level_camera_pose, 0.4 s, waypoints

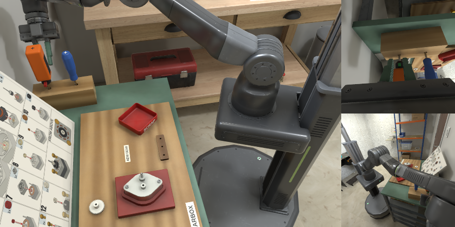R -410 589 782, 14 74 -66, 98 0 20, 20. Base. Camera 1564, 0 73 68, 100 0 0
R398647445514574434598500520020 B500500500

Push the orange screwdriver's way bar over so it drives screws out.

R397647445514574434598500521020
